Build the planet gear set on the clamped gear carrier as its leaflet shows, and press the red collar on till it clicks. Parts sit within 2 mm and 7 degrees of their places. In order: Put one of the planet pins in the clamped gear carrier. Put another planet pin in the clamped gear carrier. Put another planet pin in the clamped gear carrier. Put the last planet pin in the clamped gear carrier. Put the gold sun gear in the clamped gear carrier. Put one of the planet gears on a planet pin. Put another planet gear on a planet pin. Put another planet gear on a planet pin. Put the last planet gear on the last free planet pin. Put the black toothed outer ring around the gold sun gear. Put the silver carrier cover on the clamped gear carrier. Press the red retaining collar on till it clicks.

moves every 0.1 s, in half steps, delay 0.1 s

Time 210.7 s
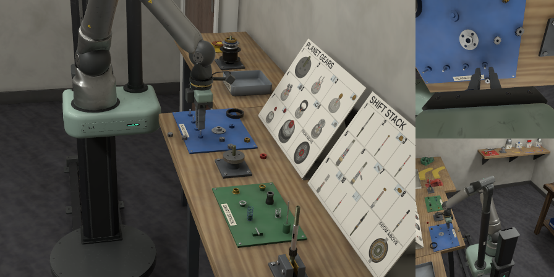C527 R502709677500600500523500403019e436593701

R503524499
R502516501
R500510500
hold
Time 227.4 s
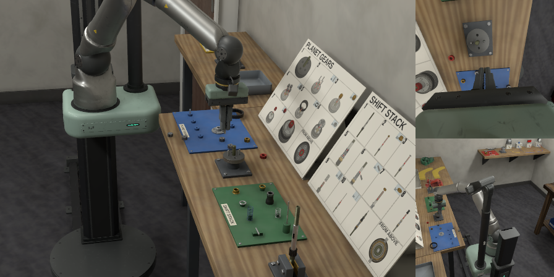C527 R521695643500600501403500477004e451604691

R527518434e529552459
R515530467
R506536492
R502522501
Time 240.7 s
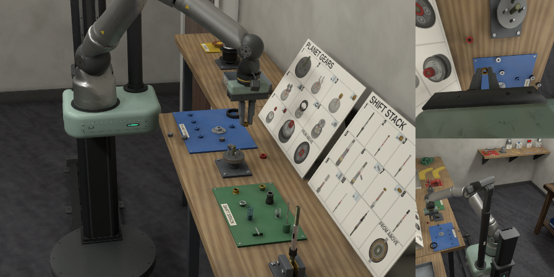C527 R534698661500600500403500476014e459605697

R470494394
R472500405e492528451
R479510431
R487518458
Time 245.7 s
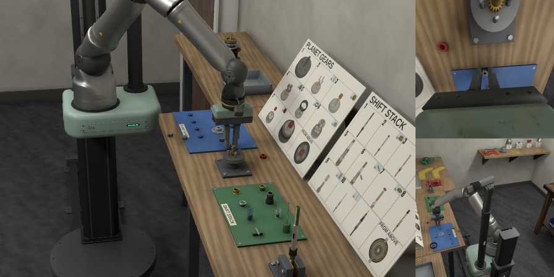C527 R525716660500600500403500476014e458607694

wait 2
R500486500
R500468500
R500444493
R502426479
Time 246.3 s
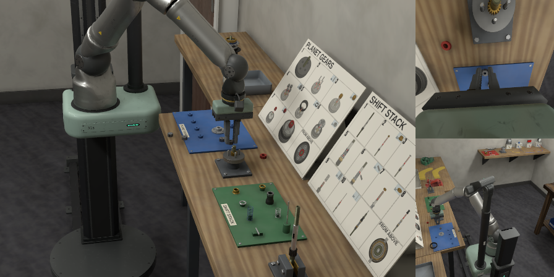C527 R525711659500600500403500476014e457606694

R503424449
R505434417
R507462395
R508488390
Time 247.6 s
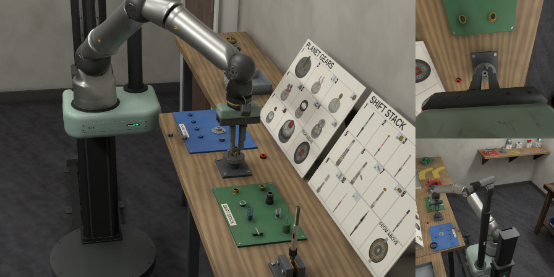C527 R527701627500600500403500476014e459617681

R500508500
R500510500
R500512500
R500518500
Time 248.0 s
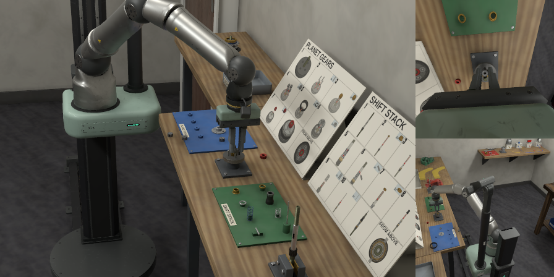C527 R527703627500600500403500476014e459618681

R500520500
R500516500
R500510500
hold
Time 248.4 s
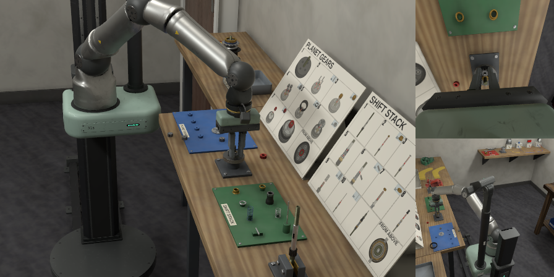C527 R527707627500600500403500476014e460619680

hold
hold
R500500500500500500510
R500500500500500500507
hold
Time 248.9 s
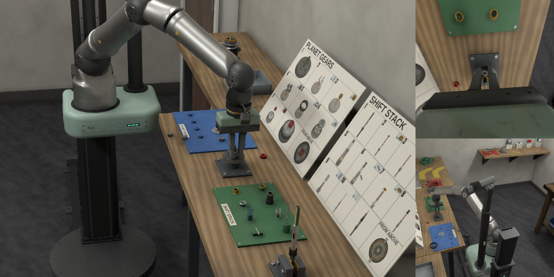C527 R527707627500600500403500476025e460619680

hold
hold
hold
R500468500
R498440506
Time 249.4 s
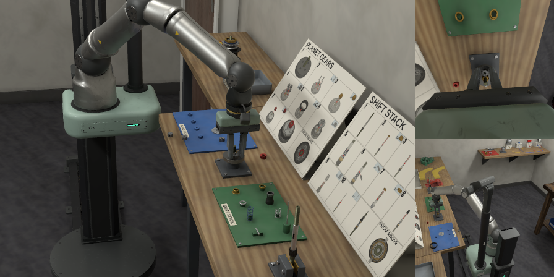C527 R527706627500600500403500476021e460619680

R493448536e478464522
R488476569500500500507
R483500592
R480516607
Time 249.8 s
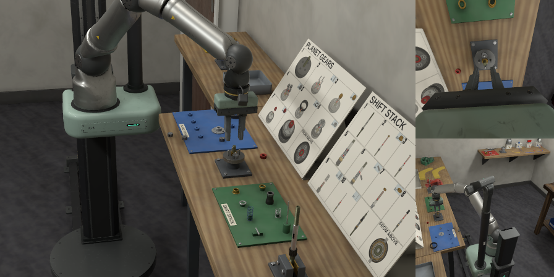C527 R525697637500600500403500476028e456611685

R478524610
R479526608
R481532598
R484536585
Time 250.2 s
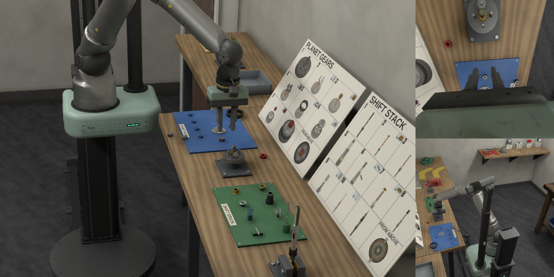C527 R520703661500600499403500476028e451601697

R489538557
R495534530
R497522512
hold
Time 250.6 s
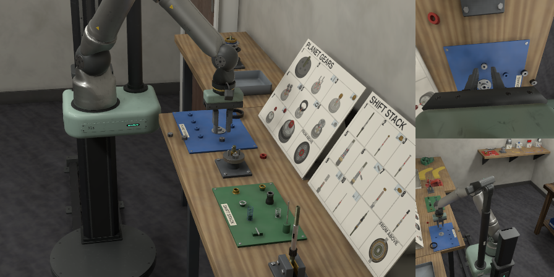C527 R518711672500600500403500476028e451598702

R500500500
hold
R501502498
R503512499
R504524498
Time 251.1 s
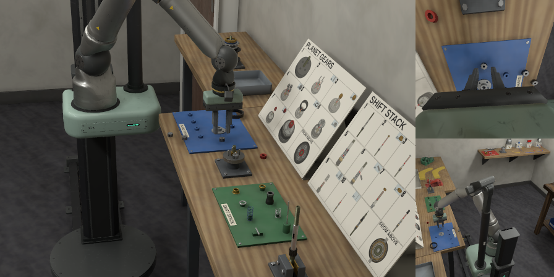C527 R518712672500600500403500476028e451599702

R503524499
R500516500
R500508500
R500504500
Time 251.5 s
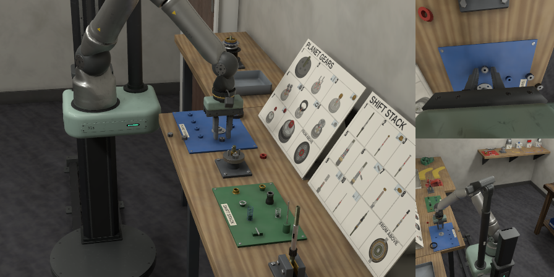C527 R519716672500600500403500476028e453601700

hold
hold
R500500500500500500472
hold
hold
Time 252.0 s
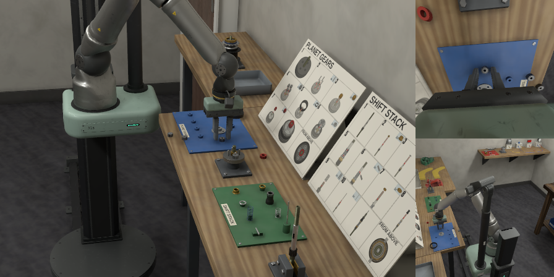C527 R519716672500600500403500476027e454601700

hold
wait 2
R500486500
R499468497
R502442489
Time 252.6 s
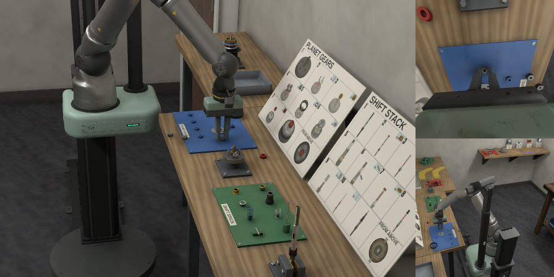C527 R519715672500600500403500476014e453600700

R505424474
R510424442
R515440409
R519466388
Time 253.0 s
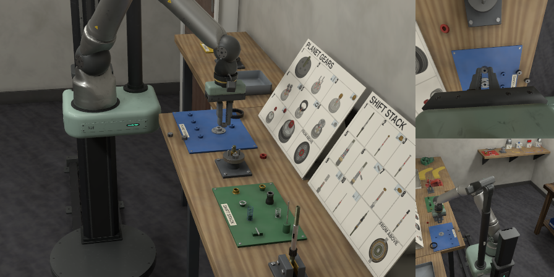C527 R520700666500600500403500476014e449598701

R521488382
R517510398
R511524426
R508526462
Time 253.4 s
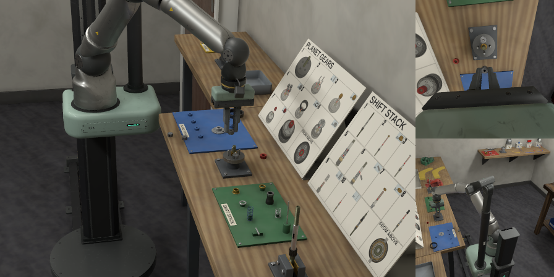C527 R524696641500600501403500476014e454607690

R503524488
R500514500
hold
hold
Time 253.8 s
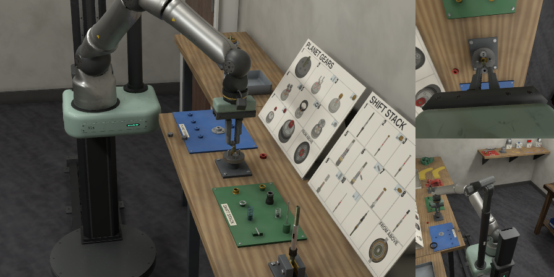C527 R525701636500600500403500476014e456611686

R500502500
R500508500
R500510500
R500512500
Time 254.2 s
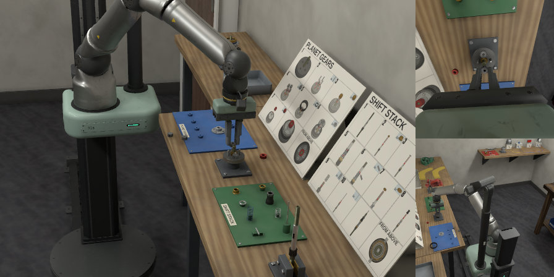C527 R525702636500600500403500476014e456611686

R500518500
R500522500
R500516500
R499510502
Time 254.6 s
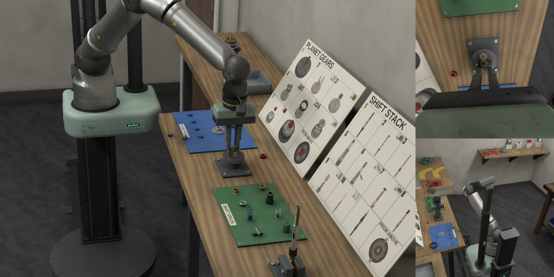C527 R525706636500600500403500476014e457612685

hold
hold
hold
R500500500500500500510
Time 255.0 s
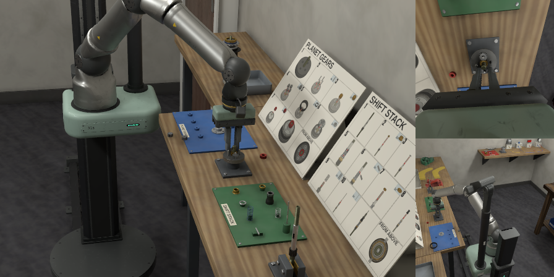C527 R525707637500600500403500476014e457612685

R500500500500500500507
hold
hold
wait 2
R500468500
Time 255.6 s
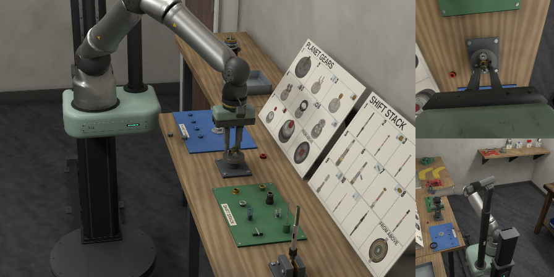C527 R525707637500600500403500476021e457612685

R498440503500498500500
R476448525500482500500
R456474545500464500507
R447494554500448500500
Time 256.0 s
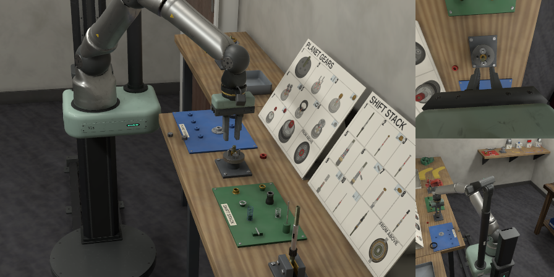C527 R523698639500600500404500470021e454608688

R448508557502434501500e449464519
R450514553502430501500e452472514
R454514548500430500500
R456514548500430500500
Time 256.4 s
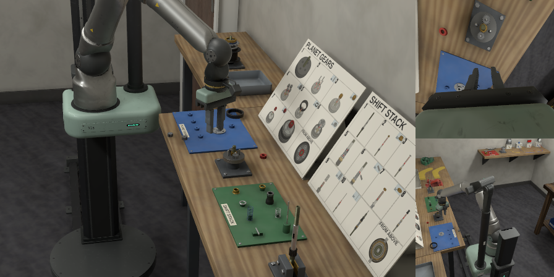C527 R511699651500600500428500430028e442599693

R456514545500430500500
R455514547502432501500
R455516549501432503500
R452524550500432500500
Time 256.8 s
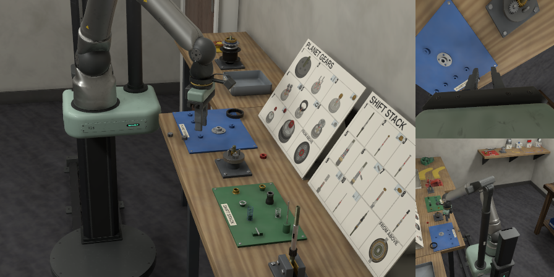C527 R501702662500600500475500403028e434594698

R452532550500438500500
R466534537500458500500
R481532521500476500500
R490520508
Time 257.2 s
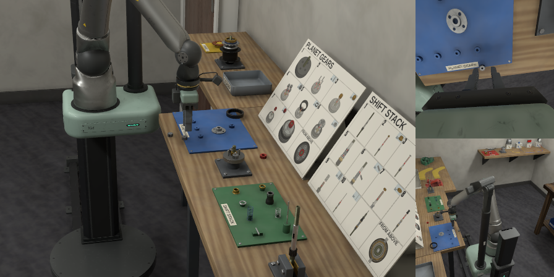C527 R492709672500600500519500402028e429591702

R498506503502498501500
hold
hold
R501514498
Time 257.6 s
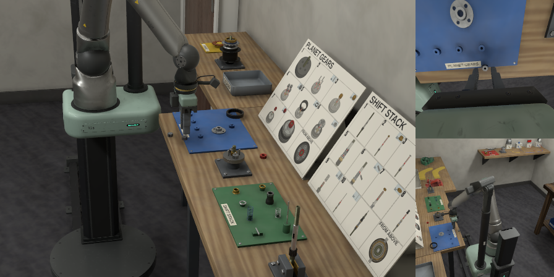C527 R490711673500600500524500403028e429592701

R504526498
R503524499
R500516500
R500510500
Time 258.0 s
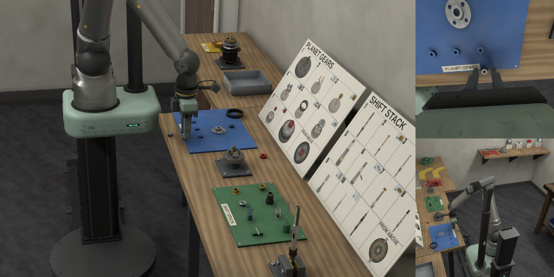C527 R491715673500600500524501403028e431593698

hold
hold
R500500500500500500472
hold
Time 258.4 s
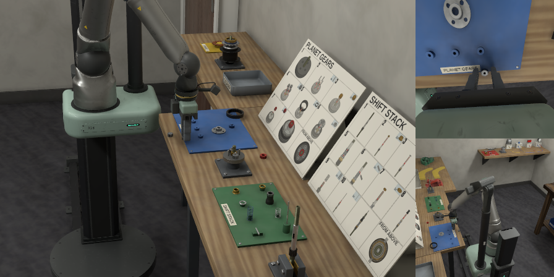C527 R491716673500600500524500403028e432594697

hold
hold
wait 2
R500486500
R501470498
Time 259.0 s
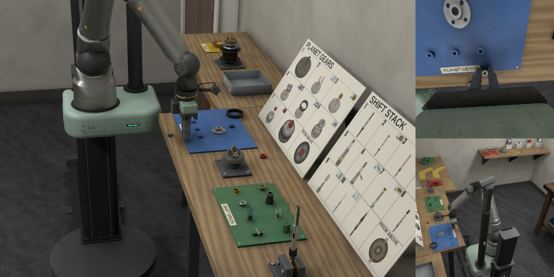C527 R491717673500600500524500403014e432594697

R507450493
R519436482
R540440462
R560452439
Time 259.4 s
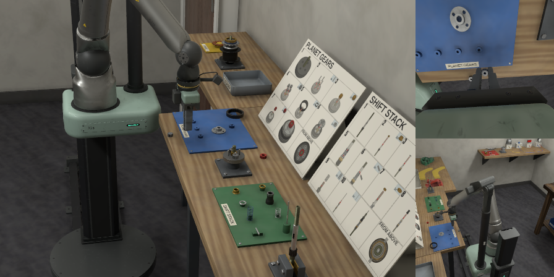C527 R493706671500600500524500403014e429591701

R572470428
R575484423
R578490422498500499500
R577490424
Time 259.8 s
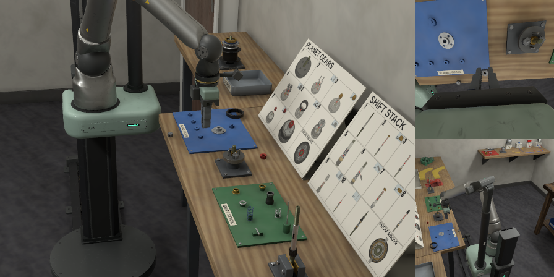C527 R508698655500600501524501403014e436598691

R576490425
R573494426
R560508439
R543520457
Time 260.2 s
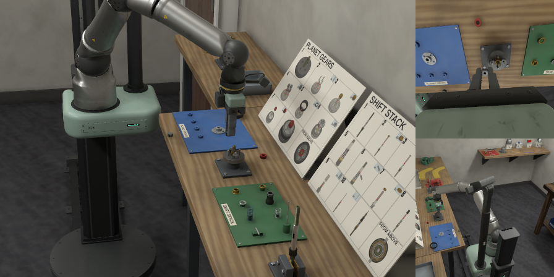C527 R525696639500600501524501403014e449612679

R523524479
R508522496
R500512500
hold
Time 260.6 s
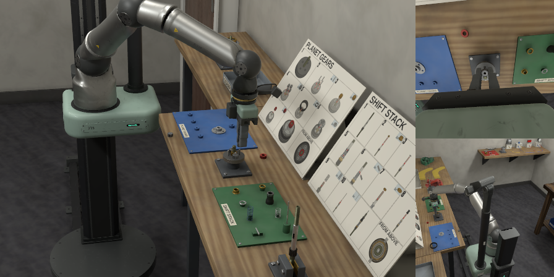C527 R531701633500600500524500403014e455619675

hold
hold
R500504500
R498508499
R498510499
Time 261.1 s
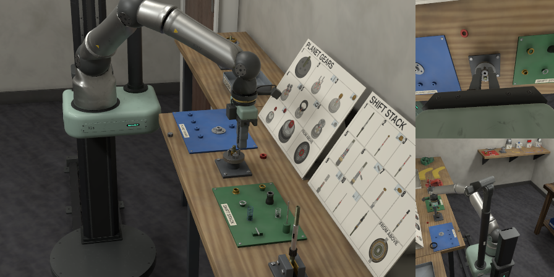C527 R531702633500600500524500403014e455619675

R500512500
R502518501
R500522500
R500516500
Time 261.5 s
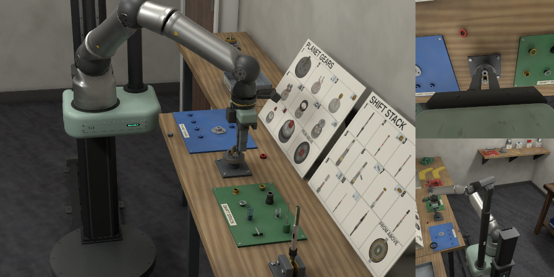C527 R531705633500600500524500403014e455620675

R500508500
hold
R500502500
hold
